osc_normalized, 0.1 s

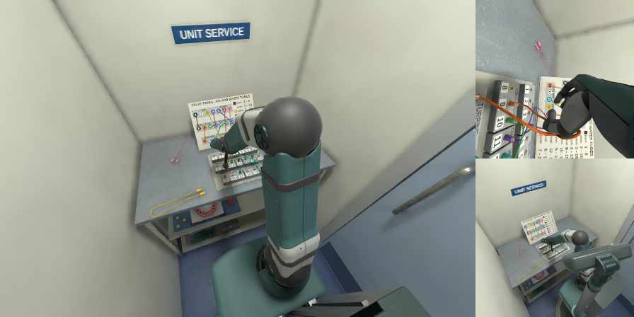R 603 26 173, 41 -43 -81, 75 66 3, 8, tips 18 31 106, 18 64 107, 6 43 74. Base. Head -19 47. Camera 15 148 740, 65 -22 -73, -32 -95 0

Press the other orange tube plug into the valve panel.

[0.020, -0.161, 0.012, 0.087, 0.021, -0.137, 0.78, 0.000, 0.000, 0.000, -0.001, -0.008, 0.007, 0.000, -0.006, 0.004, 0.000, 0.000, 0.000, 0.000, 0.000]
